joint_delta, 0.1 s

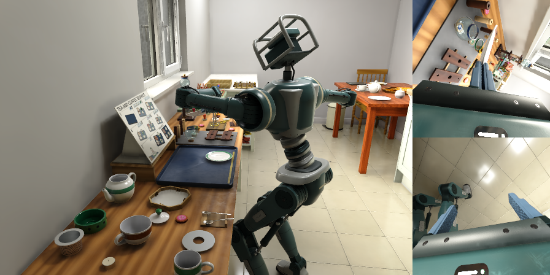R joints 115 113 -115 135 -98 96 -157, 240 -421 872, 0 0 -100, 0 -100 0, 110. L joints 96 22 -98 99 -134 60 -17, 587 -14 976, 74 -27 -62, 58 -21 79, 3. Torso joints 331. Base. Camera -695 1200 1411, 68 -66 -33, -70 -72 -2

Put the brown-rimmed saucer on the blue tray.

L500501500502495500503497 B487520490
